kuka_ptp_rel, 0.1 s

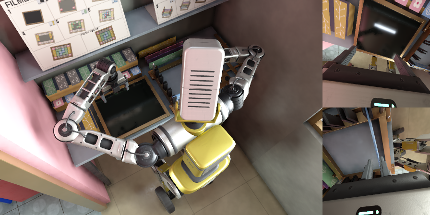R joints 69 66 -66 140 -92 99 -13, 290 -226 936, 0 0 -100, -99 10 0, 19. L joints 110 44 -91 108 108 -98 64, 403 167 1054, 0 0 -100, 0 -100 0, 110. Torso joints 385. Base. Camera -214 311 2049, 39 -25 -89, -56 -83 -1

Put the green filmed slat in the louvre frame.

R: PTP_REL {A1 -0.21, A2 -2.04, A3 -0.52, A4 -3.84, A5 -1.61, A6 0.18, A7 -2.07}
